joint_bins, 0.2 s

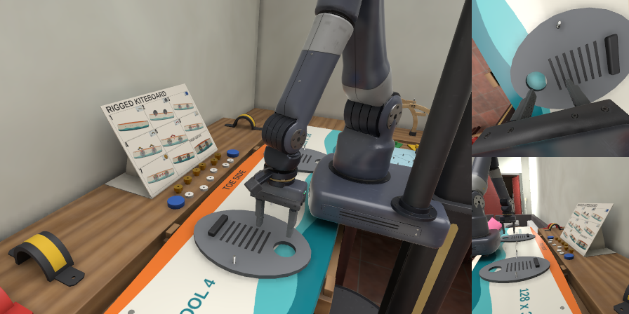R joints -61 36 116 0 28 -25, 218 281 66, 0 0 -100, 100 -8 0, 62. Torso joints 594. Base. Camera 95 802 477, 36 -84 -42, -91 -41 3

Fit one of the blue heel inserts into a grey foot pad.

156 130 113 130 141 108 151 128 128 128 128
